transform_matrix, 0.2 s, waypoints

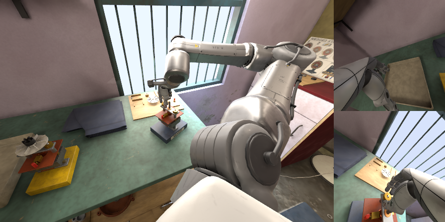R 406 -462 156, 2 -1 -100, 77 -63 3, 23, tips 15 31 134, 26 70 135, 7 70 135, -11 44 71. L 658 189 276, 0 0 -100, -100 0 0, 104, tips 9 10 133, 25 -112 135, 6 -113 135, -11 -113 131. Base. Head -54 38. Camera 105 -71 499, 46 -63 -62, -81 -59 0
right matrix: 0.632 0.774 0.023 0.406 0.775 -0.632 -0.014 -0.462 0.003 0.027 -1.000 0.156; gripper: 0.023; thumb: 0.015 0.031 0.134; index: 0.026 0.070 0.135; middle: 0.007 0.070 0.135; ring: -0.011 0.044 0.071
left matrix: 0.000 -1.000 -0.002 0.658 -1.000 0.000 0.002 0.189 -0.002 0.002 -1.000 0.276; gripper: 0.104; thumb: 0.009 0.010 0.133; index: 0.025 -0.112 0.135; middle: 0.006 -0.113 0.135; ring: -0.011 -0.113 0.131
base: 0.000 0.000 0.000
head: -0.938 0.672

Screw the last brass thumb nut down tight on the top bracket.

right matrix: 0.672 0.740 0.020 0.407 0.740 -0.672 -0.015 -0.461 0.003 0.025 -1.000 0.156; gripper: 0.015; thumb: 0.016 0.035 0.134; index: 0.026 0.066 0.135; middle: 0.007 0.066 0.135
left matrix: 0.001 -1.000 -0.002 0.659 -1.000 -0.001 0.001 0.189 -0.001 0.002 -1.000 0.275
